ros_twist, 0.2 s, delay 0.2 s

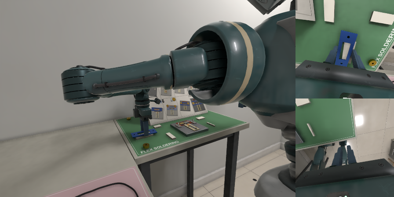R 308 -172 957, -1 0 -100, 17 -98 0, 15. L 374 323 871, -1 0 -100, -100 -8 1, 43. Base. Camera -232 440 1161, 95 -22 -21, -24 -97 -6

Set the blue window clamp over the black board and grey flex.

right_twist: {linear: {x: 0.000, y: 0.000, z: 0.000}, angular: {x: 0.00, y: 0.00, z: 0.00}}
right_gripper: {position: 0.015}
left_twist: {linear: {x: 0.008, y: -0.095, z: 0.104}, angular: {x: 0.00, y: 0.01, z: 0.04}}
left_gripper: {position: 0.041}
cmd_vel: {linear: {x: 0.000, y: 0.000}, angular: {z: 0.00}}
